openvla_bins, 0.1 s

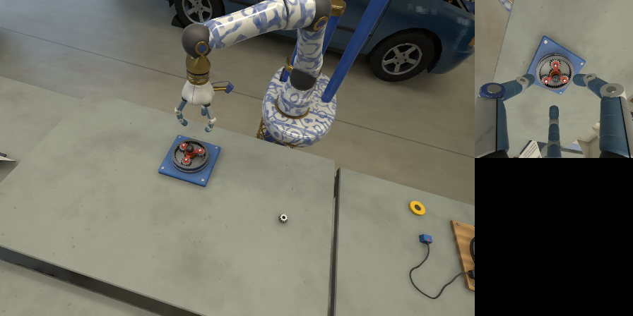R -122 -119 761, -11 63 77, -27 73 -63, 70, tips 0 -43 146, 37 22 146, -37 22 147. Base. Camera 774, 11 -56 -82

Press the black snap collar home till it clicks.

done
